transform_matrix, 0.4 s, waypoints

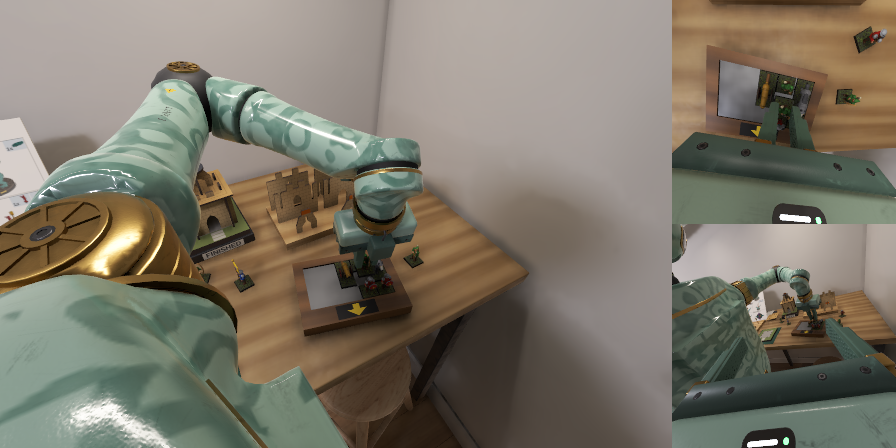R 352 -135 1144, -18 98 -7, 98 17 -12, 110. L 373 314 929, 9 19 -98, 93 -38 1, 16. Base. Head 55 43. Camera 134 68 1329, 42 59 -68, 81 -58 0
right matrix: 0.101 0.978 -0.180 0.352 0.089 0.171 0.981 -0.135 0.991 -0.115 -0.070 1.144; gripper: 0.110
left matrix: 0.369 0.925 0.090 0.373 0.906 -0.379 0.190 0.314 0.210 0.011 -0.978 0.929; gripper: 0.016
base: 0.000 0.000 0.000
head: 0.951 0.753

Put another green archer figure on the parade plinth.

right matrix: 0.100 0.978 -0.180 0.352 0.088 0.172 0.981 -0.135 0.991 -0.114 -0.069 1.144
left matrix: 0.369 0.926 0.087 0.374 0.907 -0.379 0.183 0.315 0.202 0.011 -0.979 0.909; gripper: 0.012
